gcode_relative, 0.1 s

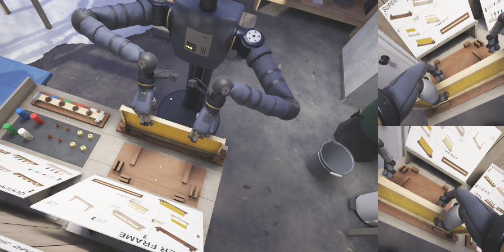R 525 -41 167, -2 17 -98, 100 6 -1, 35, tips 15 22 124, 24 72 125, 7 72 125, -10 41 65, -22 39 58. L 514 140 166, 1 -17 -98, -100 -6 0, 37, tips 15 -21 124, 23 -73 126, 7 -73 125, -10 -41 65, -22 -40 58. Base. Camera 906 187 938, -47 -9 -88, -36 93 10

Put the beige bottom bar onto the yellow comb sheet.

T1 G91 G1 X0.0 Y-0.5 Z6.9 A0.0 B0.0 C0.0 S34.8
T1 M100 (little) -0.2 -0.1 1.5
T2 G91 G1 X0.0 Y0.0 Z6.8
T2 M100 (little) 0.0 0.2 1.1
